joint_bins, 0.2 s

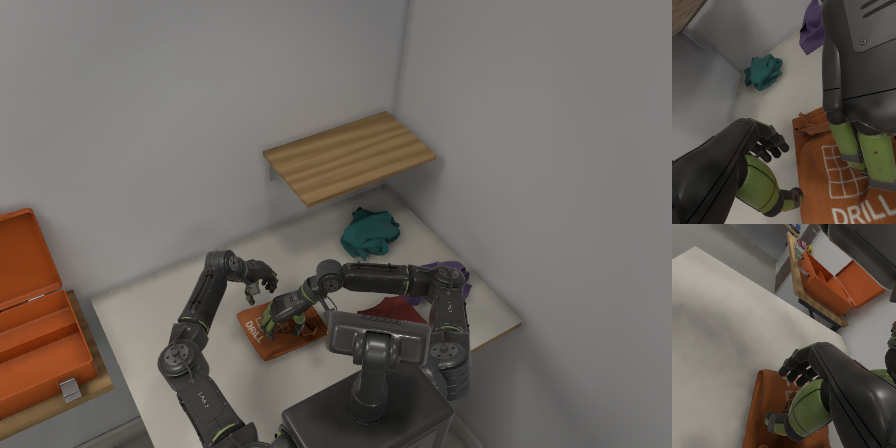R joints 68 43 -72 109 83 -56 -11, 448 -54 82, 3 8 -100, 31 95 9, 50, tips 15 15 124, 21 79 125, 4 79 125, -13 79 122, -27 81 110. L joints 81 7 -79 52 99 -61 -38, 592 -61 86, 0 -1 -100, -24 97 -1, 50, tips 15 -14 124, 21 -79 125, 4 -79 125, -13 -80 122, -28 -82 109. Torso joints 365. Base. Camera -413 395 1429, 59 -41 -70, -53 -85 5

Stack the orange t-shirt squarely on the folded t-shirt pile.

136 108 117 119 115 124 145 132 128 128 128 128 128 128 128 128 128 128 128 128 128 128 128 124 134 134 121 136 117 97 133 128 128 128 128 128 128 128 128 128 128 128 128 128 128 128 128 128 128 128
